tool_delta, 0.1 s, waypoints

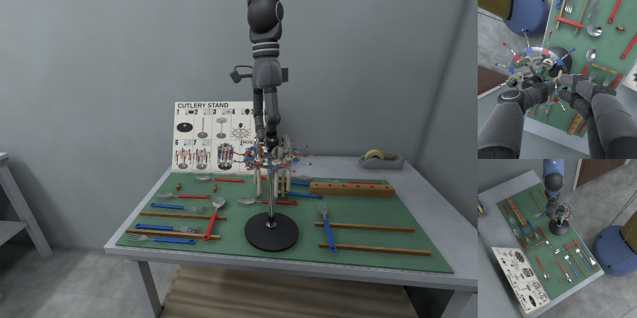R 63 219 573, 2 99 -15, -10 16 98, 5, tips 0 -14 176, 15 13 177, -15 14 178. Base. Camera 504, -2 44 90, 100 5 0

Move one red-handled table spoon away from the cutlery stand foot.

R500501479500500500501t500499500i500501500m500500500 B500500500
